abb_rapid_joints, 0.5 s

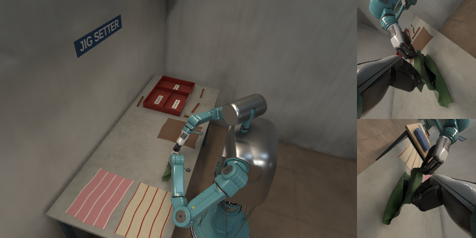R joints 48 38 -54 125 51 -67 -14, 432 -66 114, 29 0 -96, 22 97 7, 0, tips 16 47 120, 21 60 125, 4 57 125. L joints 49 41 -52 127 54 -68 -15, 428 79 126, 29 0 -96, -21 98 -6, 0, tips 16 -49 121, 20 -60 125, 4 -57 125. Torso joints 296. Base. Camera 168 943 1292, 20 -73 -66, -95 -31 6
T_ROB_R: MoveAbsJ [48.2,38.4,-53.5,124.8,51.0,-66.9,-13.7], vmax, fine, tool0;
T_ROB_R: g_MoveTo 0.0;
T_ROB_R: Set_thumb [16.4,47.5,120.4];
T_ROB_R: Set_index [21.2,60.2,125.2];
T_ROB_R: Set_middle [4.0,57.1,124.8];
T_ROB_L: MoveAbsJ [48.9,40.9,-51.8,126.7,54.4,-68.0,-14.8], vmax, fine, tool0;
T_ROB_L: g_MoveTo 0.0;
T_ROB_L: Set_thumb [16.1,-48.5,120.6];
T_ROB_L: Set_index [20.5,-60.4,125.3];
T_ROB_L: Set_middle [4.5,-56.5,124.6];
Set_torso [296.2];
Set_base [0.0,0.0,0.0];

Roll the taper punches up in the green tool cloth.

T_ROB_R: MoveAbsJ [43.2,40.7,-55.1,131.0,40.6,-64.0,-13.0], vmax, fine, tool0;
T_ROB_R: Set_thumb [18.3,61.0,114.0];
T_ROB_R: Set_index [19.8,44.4,119.1];
T_ROB_R: Set_middle [4.4,49.9,121.4];
T_ROB_L: MoveAbsJ [43.3,43.1,-53.6,133.7,42.5,-65.4,-12.7], vmax, fine, tool0;
T_ROB_L: Set_thumb [18.1,-62.2,114.0];
T_ROB_L: Set_index [19.9,-43.2,118.3];
T_ROB_L: Set_middle [4.5,-50.3,121.2];
Set_base [-0.1,-0.2,0.0];
